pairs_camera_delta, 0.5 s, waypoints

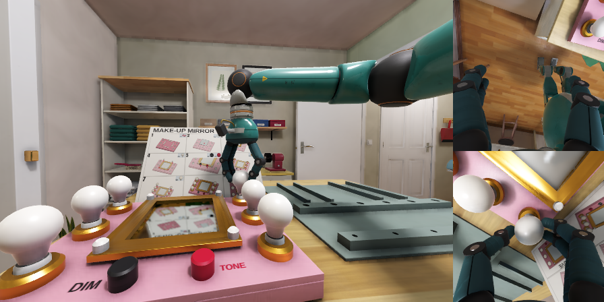R 39 67 388, 0 100 3, -74 -1 67, 40, tips 0 -29 145, 12 28 146, -12 29 146. L -358 -41 13, 0 100 3, 94 -1 34, 126, tips 0 75 145, 12 -74 147, -12 -74 147. Base. Head -20 2. Camera 177, 0 -100 -3

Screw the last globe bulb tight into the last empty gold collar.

R: position x=-1 y=+0 z=+0 rotation rx=+0.0 ry=+61.0 rz=+1.7 grip=-15 thumb thumb_x=+0 thumb_y=+14 thumb_z=-3 index index_x=+0 index_y=-10 index_z=-2 middle middle_x=+0 middle_y=-11 middle_z=-2 | L: position x=+0 y=+0 z=+0 | base forward=+0 left=+0 turn_left=+0.0
